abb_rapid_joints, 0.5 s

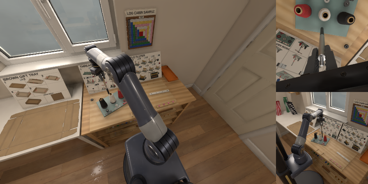R joints -22 54 41 0 85 157, 622 233 1025, 0 0 -100, -72 70 0, 15. Torso joints 513. Base. Camera 14 131 1533, 60 -19 -78, -31 -95 0
MoveAbsJ [-22.4,53.5,41.5,-0.1,85.0,156.7], vmax, fine, tool0;
g_MoveTo 15.0;
Set_torso [512.9];
Set_base [0.0,0.0,0.0];

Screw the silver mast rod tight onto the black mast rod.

MoveAbsJ [-22.4,53.4,41.7,-0.1,84.8,159.1], vmax, fine, tool0;
g_MoveTo 30.0;
Set_base [-0.2,0.0,0.0];
